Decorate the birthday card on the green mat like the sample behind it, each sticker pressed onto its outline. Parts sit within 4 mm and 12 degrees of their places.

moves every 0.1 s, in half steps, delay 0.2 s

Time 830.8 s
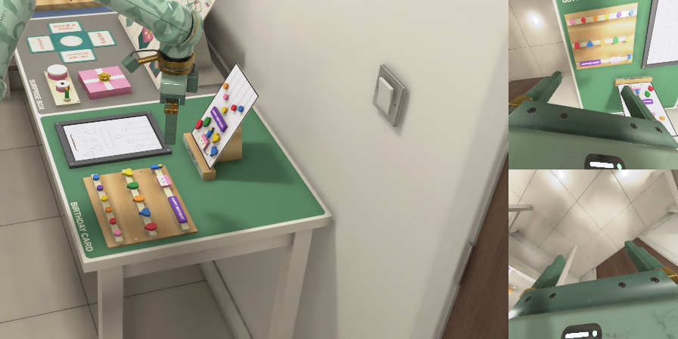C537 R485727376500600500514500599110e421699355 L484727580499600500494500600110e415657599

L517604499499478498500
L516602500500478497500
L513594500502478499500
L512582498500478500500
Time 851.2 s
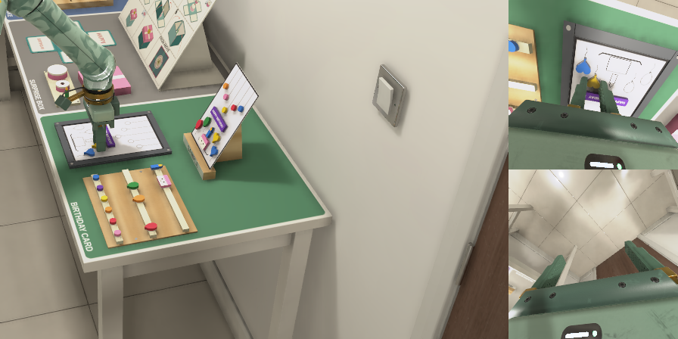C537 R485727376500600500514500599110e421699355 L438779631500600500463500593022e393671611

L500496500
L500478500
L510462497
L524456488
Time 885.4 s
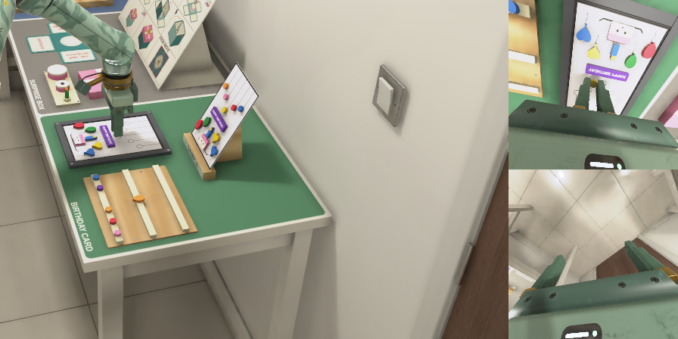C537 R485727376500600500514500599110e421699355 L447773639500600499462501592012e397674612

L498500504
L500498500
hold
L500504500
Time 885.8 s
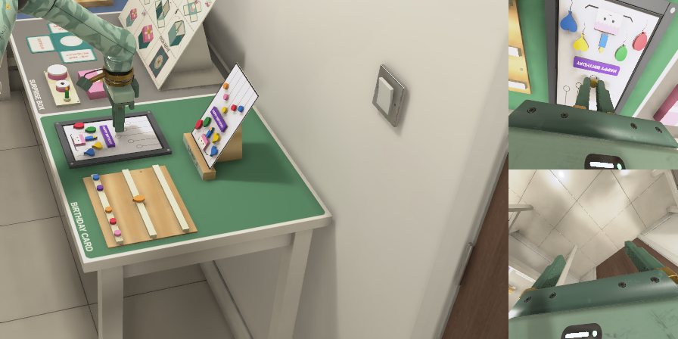C537 R485727376500600500514500599110e421699355 L447774644500600500462500593012e398676613

L500512500
L498518501
L498520501
L498518501
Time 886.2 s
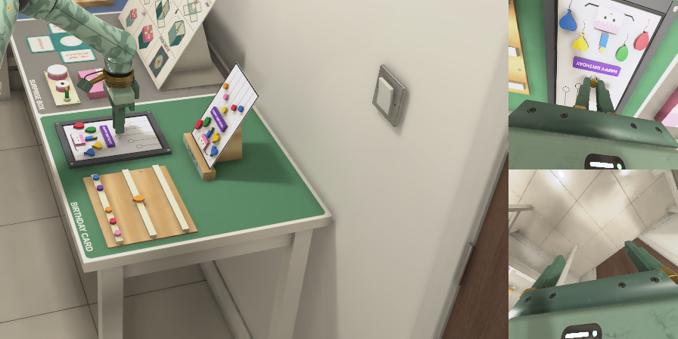C537 R485727376500600500514500599110e421699355 L447775644500600500462500592012e398677613

L500514500
L500510500
L500508500
L500510500
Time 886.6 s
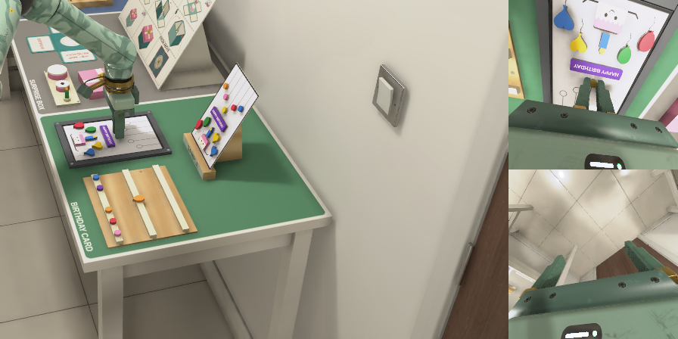C537 R485727376500600500514500599110e421699355 L447779644499600500462500593013e399679614

hold
hold
L500508500499500498510
L500508500499500498506
L500508500500500500500
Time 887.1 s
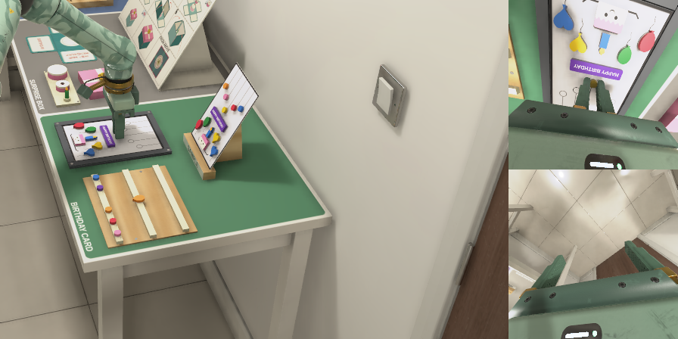C537 R485727376500600500514500599110e421699355 L447779644500600500462500592013e399679614

hold
L500494497
L500478497
L502464487
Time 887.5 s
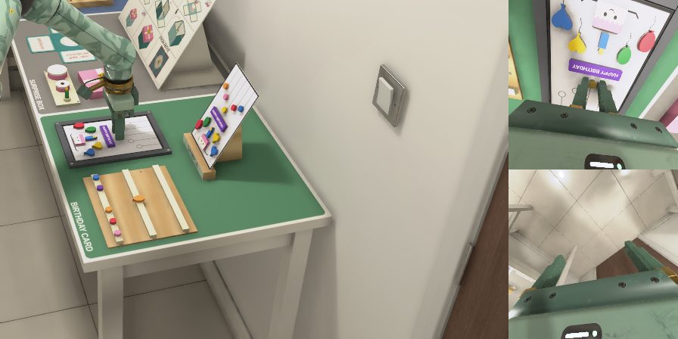C537 R485727376500600500514500599110e421699355 L447779645500600500462500592019e399680614

L504460465
L507468437
L512474412
L513480395
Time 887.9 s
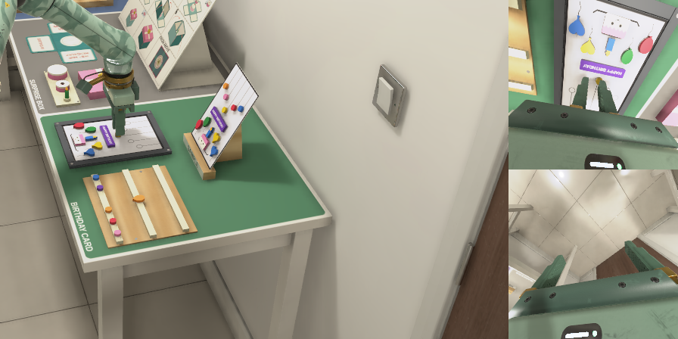C537 R485727376500600500514500599110e421699355 L448773639500600500462500592019e398675612

L514486389
L512492387
L514496389
L514496389
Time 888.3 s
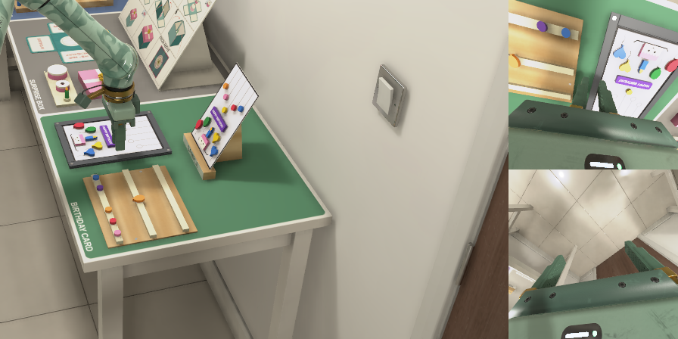C537 R485727376500600500514500599110e421699355 L451769617500600501462500592019e399665608

L514498389
L514502389498500501500
L512504390
L512506396
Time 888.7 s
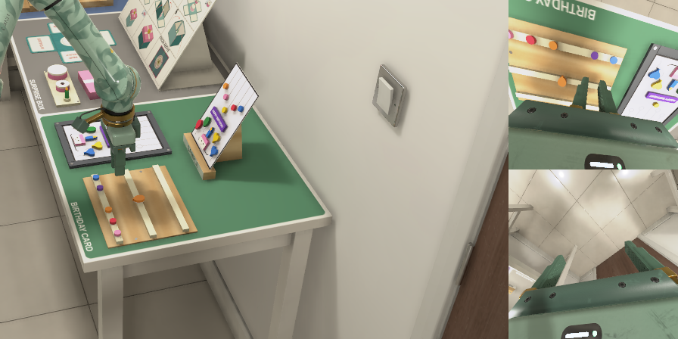C537 R485727376500600499514500599110e421699355 L455768594500600501462499592019e406659603

L511506404
L509506421
L506506440
L506504461
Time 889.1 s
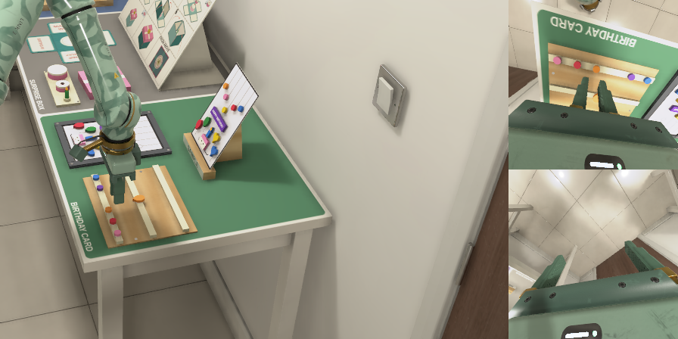C537 R485727376500600499514500599110e421699355 L458769573500600501462499592019e420657597

L503502482
hold
hold
hold
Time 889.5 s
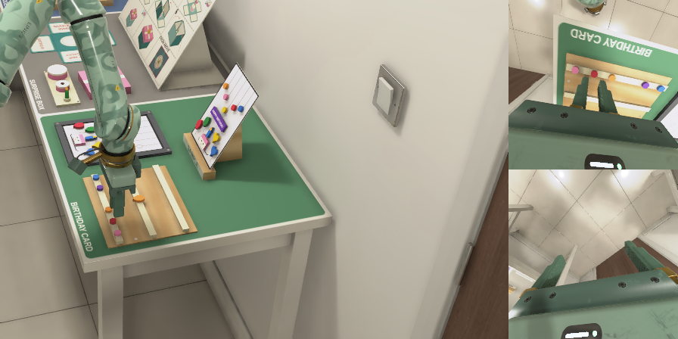C537 R485727376500600500514500599110e421699355 L459770566500600501462499592019e427657593

hold
L501500502
hold
hold
hold
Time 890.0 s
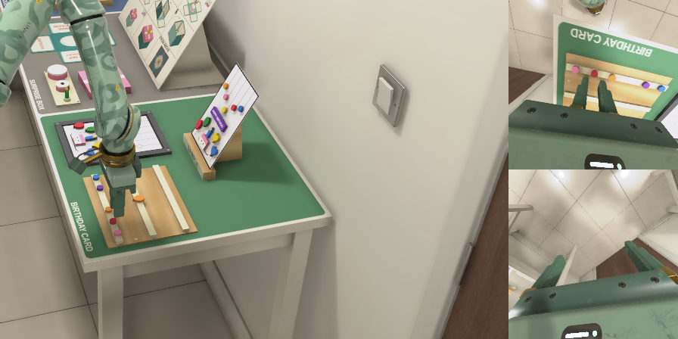C537 R485727376500600500514500599110e421699355 L459770566500600500462500592019e427657593

L494510500500500500506
L489522496
L489526496
L492522496
L495516497
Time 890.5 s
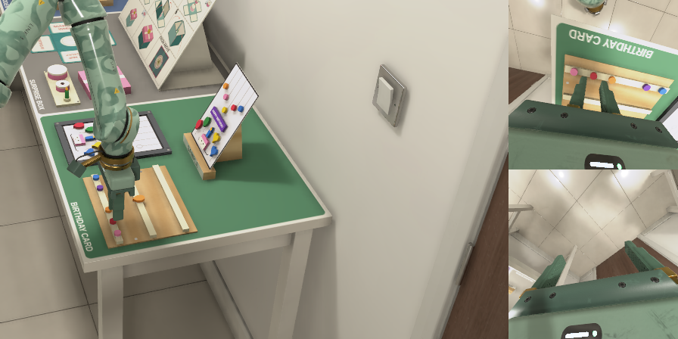C537 R485727376500600500514500599110e421699355 L458773565500600500462500592025e429658593

L497510500
hold
L498502501
hold
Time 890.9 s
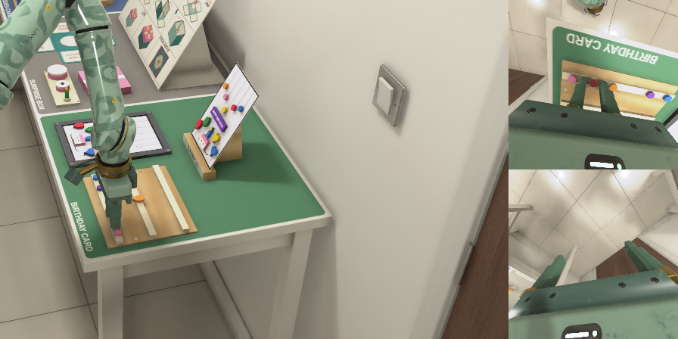C537 R485727376500600500514500599110e421699355 L457777565500600500462500592025e431661594

hold
L500498500500500500485
hold
hold
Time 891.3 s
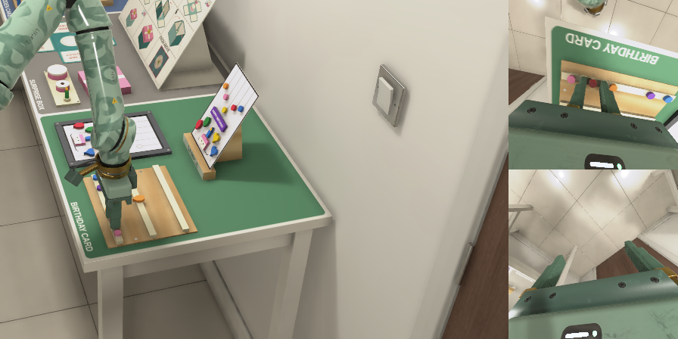C537 R485727376500600500514500599110e421699355 L457777565500600500462500592025e431661594

L500498500500500500496
hold
L498486501
L498474504
L498468523
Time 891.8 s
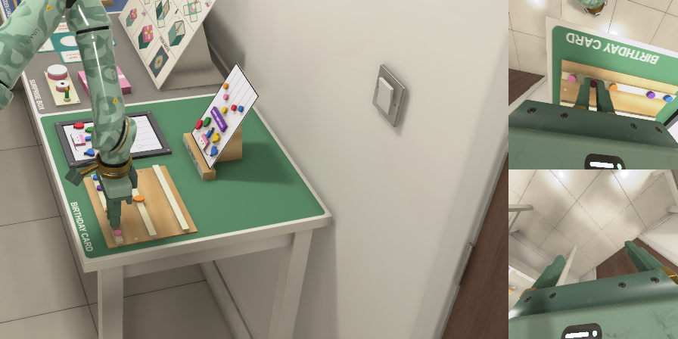C537 R485727376500600500514500599110e421699355 L457777565500600500462500592012e431661594

L499470545
L500478574
L500486597
L498494606
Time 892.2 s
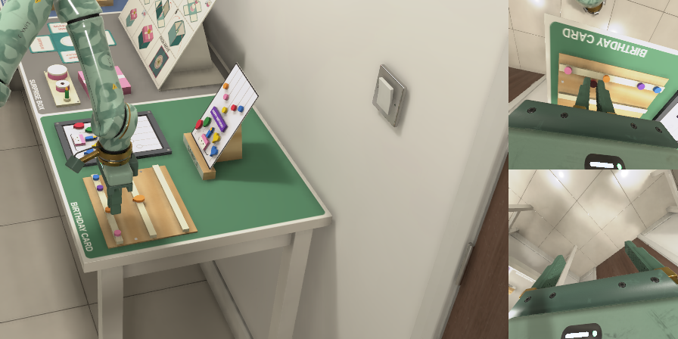C537 R485727376500600500514500599110e421699355 L457771570500600500462500592012e423657595

L500498608
L500500608
L500502608502500499500
L500504608
